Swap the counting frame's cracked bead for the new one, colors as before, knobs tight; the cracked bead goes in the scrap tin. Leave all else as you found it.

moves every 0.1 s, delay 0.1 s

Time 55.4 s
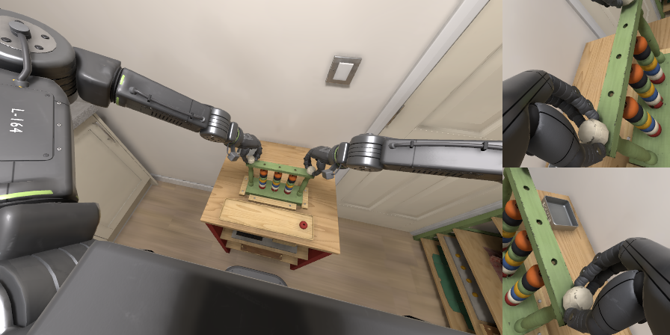C554 R552614329500600499455501589021t514523604i520556605m505557605r491535548l482534543e616537267 L502614341499600500417499444021t511478604i520445606m505443605r491464547l482465543e421530314 E512554

R501500499500466500500e494486504 L499499500501465499500
R501500500501463500500e500506502 L500499500501461499500
R501500501501458500500e507532499 L500499500501456499500
R501500500500453501500 L500499499500452500500
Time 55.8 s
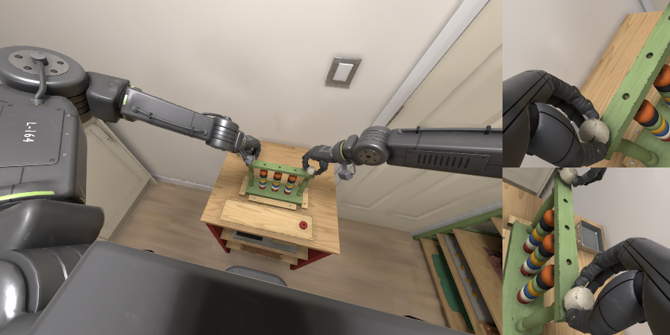C554 R552614330501600500421501562021t513523604i520556605m506557605r491536547l482535543e617538268 L502614342500600500450500413021t512478604i520444606m505443605r491464547l482465543e422538316 E512554

R501500499500446501500 L501500499500447500500e542497514
R500500499499441502500 L500500499500442500500e558481513
R500500499499437501500 L500500499500438501500e572467508
R499500499499435501500e467514537 L500499499500436501500e579461500
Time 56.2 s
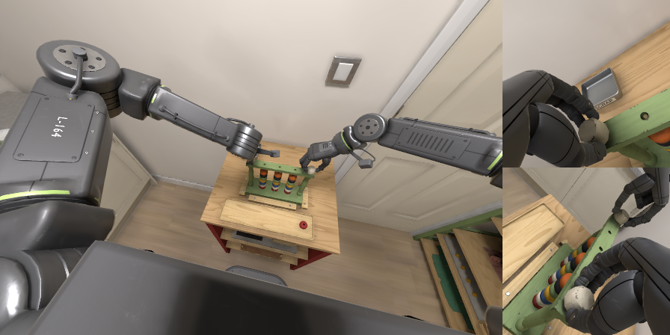C554 R553614330501600500400501498021t513523604i520556605m506558605r491536547l482535543e613549273 L502614342501600499517499401021t512478604i520444606m505443605r491464547l482465543e439533321 E512554

R499500499500436501500e461503539 L499499500500437501500t504487496i498509497e577463492
R498500499499440501500e454484540 L499499500501440501500e570470487
R498500498499447500500e446462539 L499499500501447501500e557480486
R498499499499465499500e456464527 L499498499501465500500e536489490
